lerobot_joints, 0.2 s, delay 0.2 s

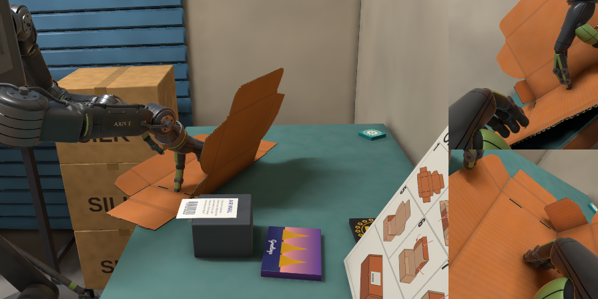R joints 69 21 -91 70 78 -36 -7, 563 -4 795, 3 3 -100, 56 83 4, 96, tips 15 -13 122, 21 104 125, 5 105 125, -12 107 122, -28 105 102. L joints -8 34 -22 118 -12 -28 42, 459 173 818, 57 -16 -81, -78 19 -59, 47, tips 15 -16 124, 21 -78 125, 4 -78 125, -12 -79 122, -28 -81 109. Torso joints 416. Base. Camera 759 -1042 1297, -10 92 -38, 99 9 -5
{"right_j1.pos": 68.8, "right_j2.pos": 20.9, "right_j3.pos": -91.1, "right_j4.pos": 70.4, "right_j5.pos": 77.7, "right_j6.pos": -36.3, "right_j7.pos": -6.8, "right_grip.pos": 100, "right_thumb_x.pos": 15.3, "right_thumb_y.pos": -12.8, "right_thumb_z.pos": 122.4, "right_index_x.pos": 21.3, "right_index_y.pos": 104.2, "right_index_z.pos": 124.7, "right_middle_x.pos": 4.5, "right_middle_y.pos": 105.2, "right_middle_z.pos": 125.3, "right_ring_x.pos": -12.3, "right_ring_y.pos": 107.3, "right_ring_z.pos": 121.6, "right_little_x.pos": -28.4, "right_little_y.pos": 104.7, "right_little_z.pos": 101.9, "left_j1.pos": -8.5, "left_j2.pos": 33.6, "left_j3.pos": -22.1, "left_j4.pos": 118.0, "left_j5.pos": -12.0, "left_j6.pos": -28.2, "left_j7.pos": 41.7, "left_grip.pos": 49, "left_thumb_x.pos": 15.5, "left_thumb_y.pos": -16.0, "left_thumb_z.pos": 124.3, "left_index_x.pos": 21.0, "left_index_y.pos": -78.0, "left_index_z.pos": 125.1, "left_middle_x.pos": 4.0, "left_middle_y.pos": -78.3, "left_middle_z.pos": 125.2, "left_ring_x.pos": -12.1, "left_ring_y.pos": -78.8, "left_ring_z.pos": 121.7, "left_little_x.pos": -27.8, "left_little_y.pos": -80.7, "left_little_z.pos": 109.3, "t1.pos": 416.0, "forward.pos": 0.0, "left.pos": 0.0, "turn_left.pos": 0.0}

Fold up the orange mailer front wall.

{"right_j1.pos": 68.2, "right_j2.pos": 20.0, "right_j3.pos": -91.6, "right_j4.pos": 68.6, "right_j5.pos": 78.4, "right_j6.pos": -36.9, "right_j7.pos": -7.8, "right_grip.pos": 100, "right_thumb_x.pos": 16.3, "right_thumb_y.pos": -9.8, "right_thumb_z.pos": 123.4, "right_index_x.pos": 21.4, "right_index_y.pos": 105.9, "right_index_z.pos": 124.0, "right_middle_x.pos": 2.5, "right_middle_y.pos": 111.2, "right_middle_z.pos": 125.3, "right_ring_x.pos": -12.5, "right_ring_y.pos": 107.4, "right_ring_z.pos": 121.3, "right_little_x.pos": -28.2, "right_little_y.pos": 104.9, "right_little_z.pos": 102.2, "left_j1.pos": -1.1, "left_j2.pos": 30.3, "left_j3.pos": -25.7, "left_j4.pos": 112.6, "left_j5.pos": -10.8, "left_j6.pos": -29.7, "left_j7.pos": 40.0, "left_grip.pos": 49, "left_thumb_x.pos": 15.4, "left_thumb_y.pos": -16.5, "left_thumb_z.pos": 124.3, "left_index_x.pos": 20.9, "left_index_y.pos": -77.5, "left_index_z.pos": 125.0, "left_middle_x.pos": 4.0, "left_middle_y.pos": -78.2, "left_middle_z.pos": 125.2, "left_ring_x.pos": -12.3, "left_ring_y.pos": -79.2, "left_ring_z.pos": 121.9, "left_little_x.pos": -27.8, "left_little_y.pos": -80.2, "left_little_z.pos": 109.3, "t1.pos": 415.7, "forward.pos": -0.1, "left.pos": 0.0, "turn_left.pos": 0.0}
